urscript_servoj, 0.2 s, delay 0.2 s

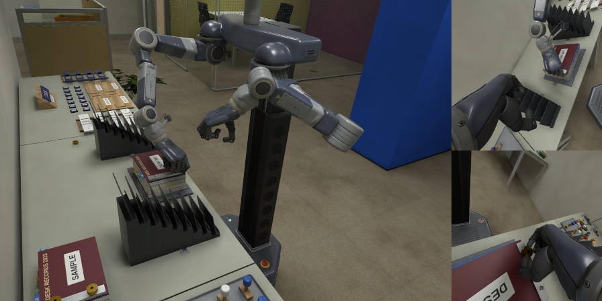R joints -4 96 -136 75 -15 41 81, 364 87 96, 0 0 -100, -61 80 0, 13, tips 17 26 107, 17 64 108, 7 44 74, -10 41 66, -21 39 59. L joints 105 75 -65 128 103 -83 -13, 313 293 317, 0 -1 -100, -81 59 -1, 23, tips 17 -20 106, 17 -73 108, 6 -43 74, -10 -40 66, -21 -39 60. Torso joints 626. Base. Camera 745 1070 795, -45 -74 -49, -87 48 6
servoj([-0.0677, 1.6687, -2.3762, 1.3049, -0.2596, 0.7111, 1.4197]) # right
rq_move(220) # right
set_thumb([0.017, 0.026, 0.107]) # right
set_index([0.017, 0.064, 0.108]) # right
set_middle([0.007, 0.044, 0.074]) # right
set_ring([-0.010, 0.041, 0.066]) # right
set_little([-0.021, 0.039, 0.059]) # right
servoj([1.8326, 1.3044, -1.1266, 2.2399, 1.7897, -1.4480, -0.2303]) # left
rq_move(194) # left
set_thumb([0.017, -0.020, 0.106]) # left
set_index([0.017, -0.073, 0.108]) # left
set_middle([0.006, -0.043, 0.074]) # left
set_ring([-0.010, -0.040, 0.066]) # left
set_little([-0.021, -0.039, 0.060]) # left
set_torso([0.626])
set_base([0.000, 0.000, 0.0000])

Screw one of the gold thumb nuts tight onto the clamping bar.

servoj([-0.0130, 1.7470, -2.4485, 1.5592, -0.1299, 0.2313, 1.7112]) # right
rq_move(255) # right
set_thumb([0.018, 0.032, 0.105]) # right
set_index([0.019, 0.057, 0.105]) # right
set_middle([0.007, 0.044, 0.070]) # right
set_ring([-0.010, 0.041, 0.061]) # right
set_little([-0.021, 0.039, 0.056]) # right
servoj([1.8334, 1.3043, -1.1265, 2.2401, 1.7900, -1.4482, -0.2309]) # left
set_thumb([0.016, -0.021, 0.107]) # left
set_middle([0.006, -0.044, 0.074]) # left
